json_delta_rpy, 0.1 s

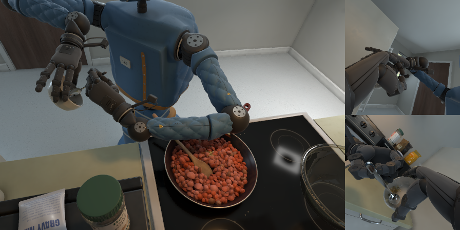R 513 53 214, 48 13 -87, 71 53 47, 96, tips 11 -14 120, 29 110 121, 6 107 127, -22 144 97. L 418 86 235, -57 -82 -6, -59 45 -66, 0, tips 17 -36 108, 24 -51 109, 6 -44 68, -13 -41 61. Camera 772 538 644, -61 -31 -73, -52 85 8

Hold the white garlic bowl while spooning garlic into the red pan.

{"right": {"grip": 0.95}, "left": {"position": {"x": 1.7, "y": -1.4, "z": -3.3}, "rotation": {"roll": 1.0, "pitch": -0.6, "yaw": 0.0}, "grip": 0.01}}
